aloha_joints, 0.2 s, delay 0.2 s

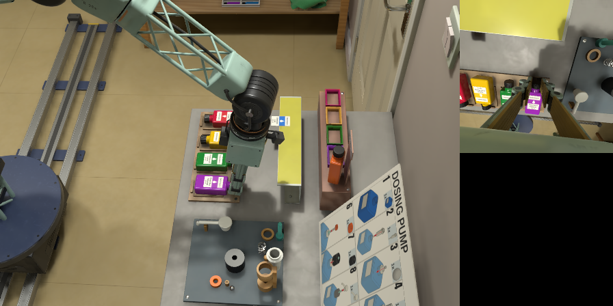R joints 12 69 61 -2 60 -9, 958 -210 32, -18 1 -98, -4 -100 0, 25. Torso joints 166. Camera 1080 -990 1204, -10 60 -80, 99 8 -6
[0.212, 1.197, 1.072, -0.035, 1.048, -0.155, 0.14, 0.166]

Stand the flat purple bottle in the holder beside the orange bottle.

[0.211, 1.162, 1.111, -0.036, 1.020, -0.153, 0.11, 0.166]
